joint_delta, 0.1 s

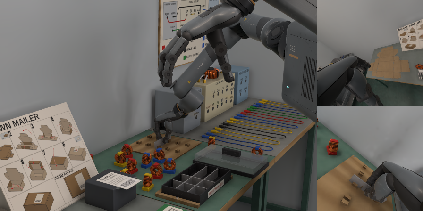R joints 39 98 -90 87 -164 19 -65, 400 -640 32, 9 -7 -99, 77 -63 11, 4, tips 17 32 124, 24 52 125, 6 53 125, -13 40 67. L joints 19 90 17 123 87 -90 38, 493 353 503, 0 0 -100, -100 0 0, 96, tips 17 13 122, 29 -106 123, 6 -107 125, -18 -107 121. Torso joints 737. Base. Camera 690 1203 687, -14 -95 -27, -99 14 1

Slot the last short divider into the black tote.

R501500499500500500500496t502517495i500493497m500495497r500500498 B500500500
